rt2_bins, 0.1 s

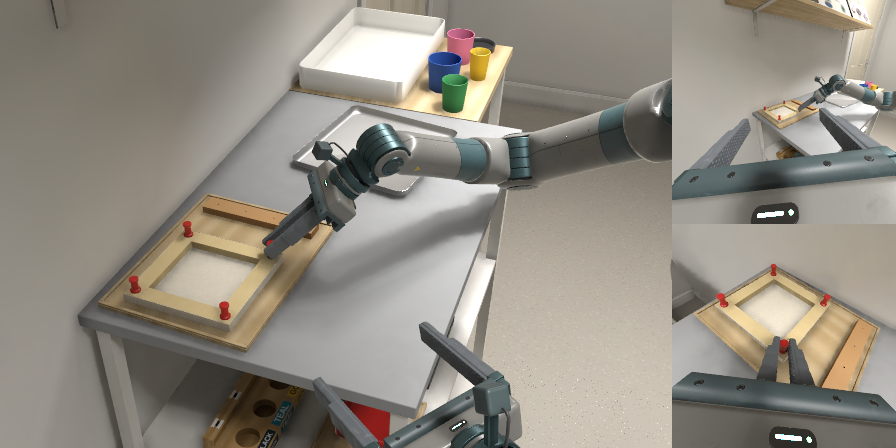R 728 -272 869, 72 19 -67, 26 -97 0, 16. L 526 206 1080, 56 -81 -16, -81 -58 12, 128. Base. Camera 514 849 1726, 7 -81 -58, -100 -9 0

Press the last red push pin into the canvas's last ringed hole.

0 128 128 126 128 128 128 255 128 128 128 128 128 128 0 128 128 128
